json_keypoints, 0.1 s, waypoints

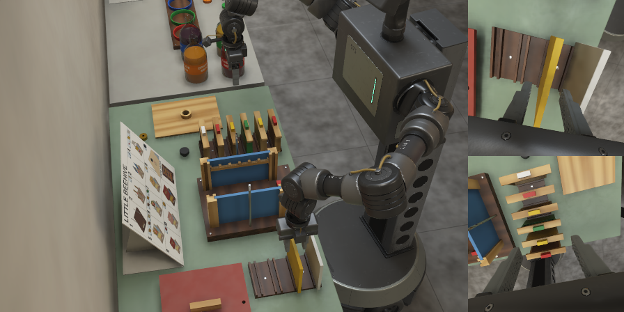R 449 -283 1090, 0 0 -100, -18 -98 0, 70. L 485 323 917, -1 0 -100, -98 18 1, 40. Base. Camera 958 1213 2382, -21 -65 -73, -94 35 -3
{"right": {"points": [448.3, -282.5, 1209.6, 456.7, -238.5, 1089.6, 440.8, -326.8, 1089.7]}, "left": {"points": [485.4, 322.9, 1037.0, 455.1, 328.0, 917.1, 514.3, 317.4, 916.8]}, "base": [0.0, 0.0, 0.000]}

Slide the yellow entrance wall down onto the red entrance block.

{"right": {"points": [448.6, -282.1, 1209.4, 456.6, -237.8, 1089.5, 440.6, -326.0, 1089.4]}, "left": {"points": [485.1, 323.0, 1007.0, 455.0, 327.8, 887.1, 514.4, 317.7, 886.9]}, "base": [-0.5, 0.0, 0.000]}
